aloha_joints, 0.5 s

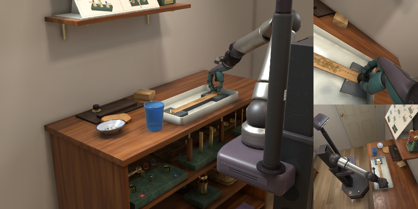R joints 80 33 47 96 -5 29 -33, 489 -325 50, 0 0 -100, 99 -15 0, 23, tips 15 28 124, 24 65 125, 6 68 126, -10 41 64, -21 39 58. Torso joints 506. Base. Camera -574 1205 642, 65 -68 -34, -73 -68 -3
[1.404, 0.571, 0.822, 1.672, -0.087, 0.506, -0.570, 0.24, 0.015, 0.028, 0.124, 0.024, 0.065, 0.125, 0.006, 0.068, 0.126, -0.010, 0.041, 0.064, -0.021, 0.039, 0.058, 0.506, 0.000, 0.000, 0.000]

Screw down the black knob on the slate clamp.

[0.861, 0.385, 0.240, 1.764, -0.308, 0.372, 0.289, 0.09, 0.015, 0.035, 0.122, 0.023, 0.061, 0.125, 0.006, 0.063, 0.124, -0.010, 0.041, 0.058, -0.021, 0.040, 0.054, 0.506, 0.000, 0.000, 0.000]
